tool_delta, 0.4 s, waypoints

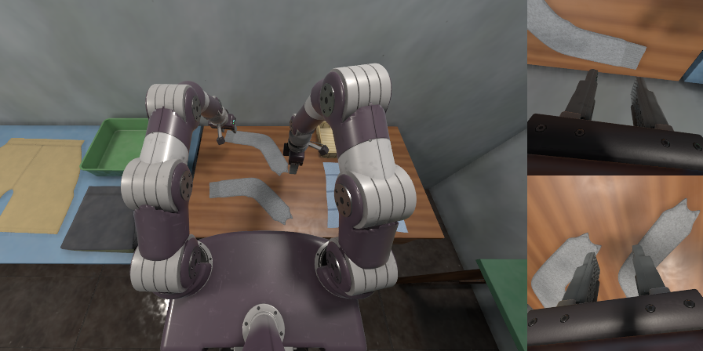R 115 674 427, 0 100 -2, -12 -2 -99, 43. L -152 680 621, 10 91 41, -99 4 14, 44. Base. Head 0 60. Camera 1640, 0 87 49, 100 0 0

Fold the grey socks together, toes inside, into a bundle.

R474453568502500444500 L468529576498481505500 B500499501 E500499
